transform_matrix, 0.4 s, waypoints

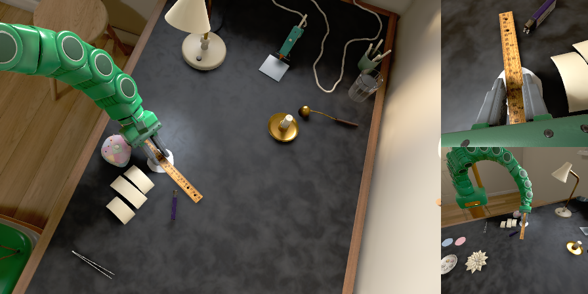R 584 464 22, 65 -34 -68, -46 -89 0, 25. Camera 738 135 1009, -1 39 -92, 95 30 12
matrix: 0.600 -0.464 0.652 0.584 -0.317 -0.886 -0.338 0.464 0.735 -0.004 -0.678 0.022; gripper: 0.025

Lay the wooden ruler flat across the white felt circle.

matrix: 0.599 -0.464 0.652 0.584 -0.318 -0.886 -0.338 0.465 0.735 -0.005 -0.678 0.020; gripper: 0.000
